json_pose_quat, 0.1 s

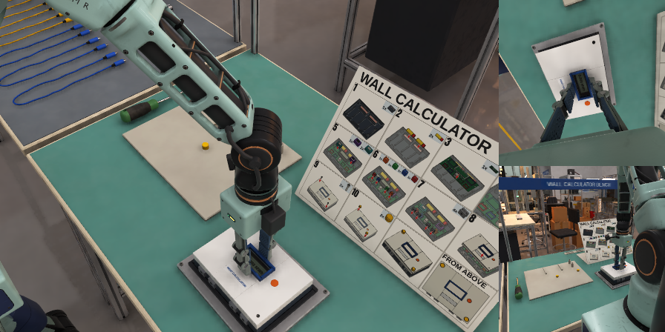R 441 -242 76, 0 0 -100, 100 -1 0, 35. Base. Camera 140 -582 790, 44 52 -73, 76 -65 0
{"arm": {"position": [0.441, -0.242, 0.076], "rotation": [0.002, -0.711, -0.703, 0.001], "gripper": 0.035}, "base": [0.000, 0.000, 0.000]}

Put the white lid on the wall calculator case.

{"arm": {"gripper": 0.050}}
